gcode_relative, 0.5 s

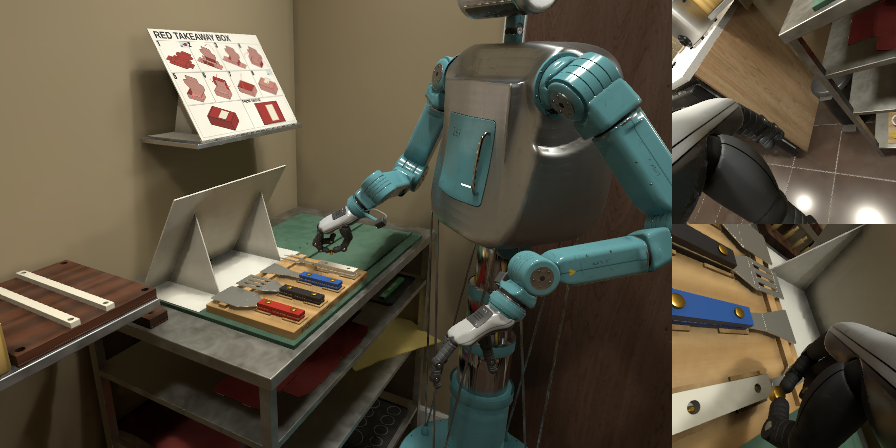R 393 -171 936, 3 -25 -97, 98 -16 7, 1, tips 18 34 106, 18 57 108, 7 44 68. L 270 330 885, 0 0 -100, -100 0 0, 96, tips 15 12 123, 21 -106 124, 4 -106 125. Base. Camera 699 999 1432, -25 -91 -32, -96 26 0

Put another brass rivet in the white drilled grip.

T1 G91 G1 X12.4 Y1.9 Z-9.9 A-1.2 B0.3 C4.6 S0.0
